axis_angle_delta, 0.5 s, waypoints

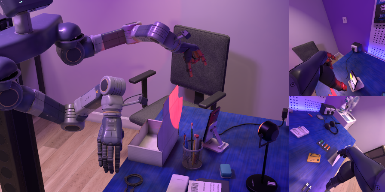R 471 -171 974, 1 3 -100, 30 -95 -2, 96, tips 15 -12 123, 21 106 124, 4 106 125, -13 107 122, -28 104 102. L 604 331 1114, 40 1 -92, -31 -94 -14, 64, tips 15 7 124, 16 -101 125, 6 -44 75, -10 -40 66, -22 -39 60. Base. Camera 953 -1106 1722, -34 83 -45, 93 37 -2

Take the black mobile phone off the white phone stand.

left position: 9.2 0.2 -13.7; rotation: -0.22 0.98 0.03 11.6; gripper: 6.5; thumb: 0.0 0.0 0.0; index: 0.0 0.0 0.0; middle: 0.0 0.0 0.0; ring: 0.0 0.0 0.0; little: 0.0 0.0 0.0
base: 0.0 0.0 0.0
